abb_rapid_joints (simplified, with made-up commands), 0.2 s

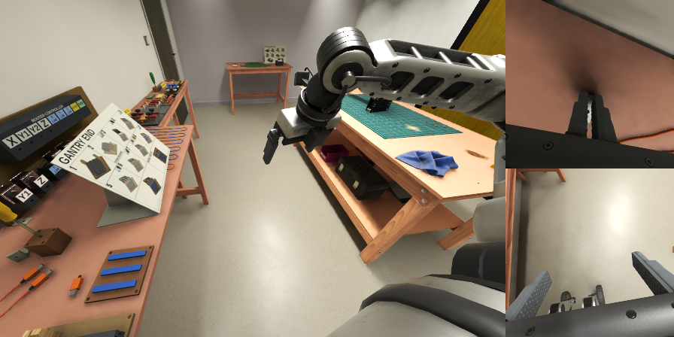R joints 115 70 -96 132 -91 87 -118, 387 -251 311, 37 0 -93, 0 -100 -1, 110. L joints 90 96 -146 48 -44 52 -162, 121 736 20, 0 0 -100, 99 -13 0, 7. Torso joints 479. Base. Camera 118 -35 541, 70 -31 -64, -41 -91 0
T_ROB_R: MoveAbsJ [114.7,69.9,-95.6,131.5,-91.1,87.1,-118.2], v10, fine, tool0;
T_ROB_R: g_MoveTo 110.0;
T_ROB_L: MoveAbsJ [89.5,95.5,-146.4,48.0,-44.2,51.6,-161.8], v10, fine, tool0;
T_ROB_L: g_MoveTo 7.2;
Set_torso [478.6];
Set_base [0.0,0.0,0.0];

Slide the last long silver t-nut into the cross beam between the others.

T_ROB_R: MoveAbsJ [114.7,70.1,-95.5,131.5,-91.0,87.0,-118.3], v10, fine, tool0;
T_ROB_L: MoveAbsJ [87.3,99.3,-136.4,52.3,-54.4,53.7,-157.0], v200, fine, tool0;
T_ROB_L: g_MoveTo 0.3;
Set_base [0.0,-0.1,0.0];
